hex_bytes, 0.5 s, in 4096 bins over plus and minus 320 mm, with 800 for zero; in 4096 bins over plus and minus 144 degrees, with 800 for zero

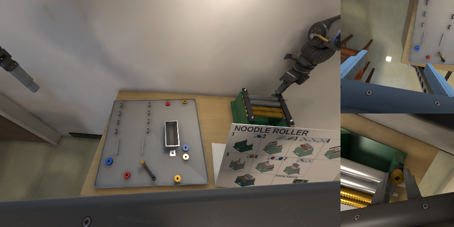R 542 519 488, 0 100 0, 87 0 48, 25. L -420 274 276, 0 100 0, 99 0 -12, 110. Base. Head -3 56. Camera 669, 0 83 56, 100 0 0

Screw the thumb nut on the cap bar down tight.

8018058027FE803B38E44800800800800800800000800800800800800
